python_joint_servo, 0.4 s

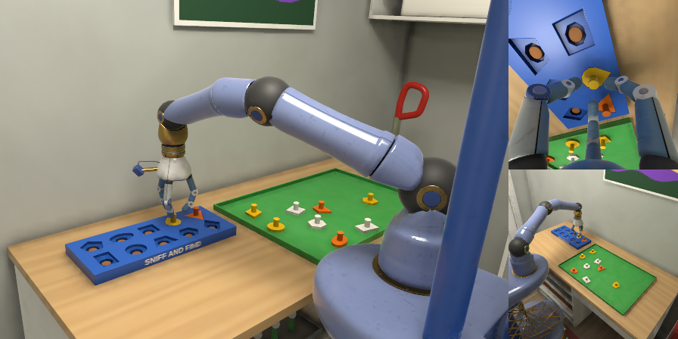R joints -27 64 -32 53 30 69 52, 666 141 67, 1 -1 -100, 62 -79 2, 38, tips 0 -28 147, 23 14 147, -23 14 147. Torso joints 470. Base. Camera -253 738 553, 68 -66 -32, -68 -73 5
arm.servo_j([-0.474, 1.119, -0.566, 0.933, 0.526, 1.205, 0.907])
arm.gripper.move(0.038)
arm.move_thumb(0.000, -0.028, 0.147)
arm.move_index(0.023, 0.014, 0.147)
arm.move_middle(-0.023, 0.014, 0.147)
torso.move(0.470)
base.move(0.000, 0.000, 0.000)

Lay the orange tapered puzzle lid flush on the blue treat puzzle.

arm.servo_j([-0.431, 0.975, -0.549, 1.172, 0.486, 1.119, 0.586])
arm.gripper.move(0.046)
arm.move_thumb(0.000, -0.031, 0.147)
arm.move_index(0.027, 0.016, 0.147)
arm.move_middle(-0.026, 0.015, 0.147)
